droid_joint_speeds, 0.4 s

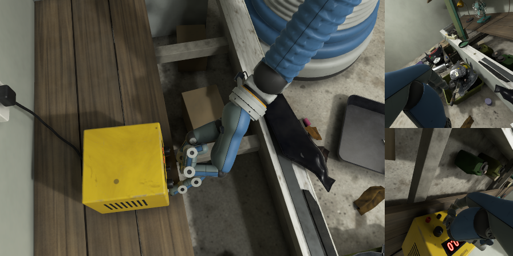R joints 68 -4 -27 62 70 40 -111, 622 -686 107, -2 -99 -12, 81 5 -59, 0, tips 56 124 151, 50 176 193, 9 65 103, -18 60 95. L joints 92 -6 41 84 49 51 -59, 675 -80 228, 0 0 -100, -100 0 0, 154, tips 26 17 196, 37 -167 199, 7 -168 200, -22 -169 194. Torso joints 110. Camera 852 -683 805, -39 10 -92, 20 98 2

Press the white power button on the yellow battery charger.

[0.00, 0.00, 0.00, 0.01, 0.00, 0.00, 0.01, 1.00, 0.000, 0.000, 0.000, 0.000, 0.000, 0.000, 0.000, 0.000, 0.000, 0.000, 0.000, 0.000, 0.00, 0.00, 0.00, 0.00, 0.00, 0.00, 0.00, 0.00, 0.000, 0.000, 0.000, 0.000, 0.000, 0.000, 0.000, 0.000, 0.000, 0.000, 0.000, 0.000, 0.000]
